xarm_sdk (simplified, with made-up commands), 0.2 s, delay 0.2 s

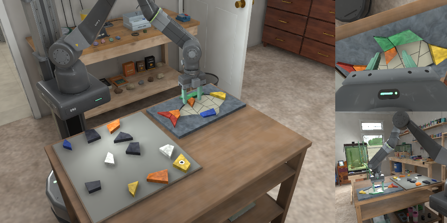R 504 351 28, 3 -1 -100, 27 96 0, 62. Base. Camera 1300 -426 719, -65 52 -56, 64 77 -3
arm.set_servo_cartesian([504.1, 350.8, 28.0, -179.9, 2.0, 164.5])
arm.set_gripper_position(479)
base.move(0.0, 0.0, 0.0)

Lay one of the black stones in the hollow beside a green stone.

arm.set_servo_cartesian([503.6, 350.9, 34.3, -179.8, 2.0, 164.6])
arm.set_gripper_position(546)
base.move(0.0, 0.2, 0.0)
